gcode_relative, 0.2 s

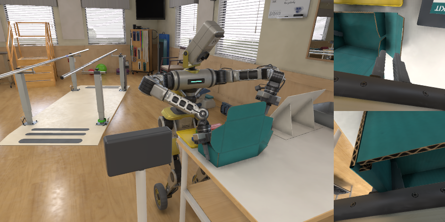R 544 -137 819, 44 4 -90, -7 100 0, 9. L 499 181 972, 6 -33 -94, 15 93 -32, 16. Base. Camera 1340 -657 1399, -88 33 -35, 35 94 1

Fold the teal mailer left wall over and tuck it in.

T1 G91 G1 X0.0 Y0.0 Z0.0 A0.0 B0.0 C0.0 S1.8
T2 G91 G1 X-2.2 Y11.3 Z1.8 A-1.8 B1.1 C7.2 S12.5
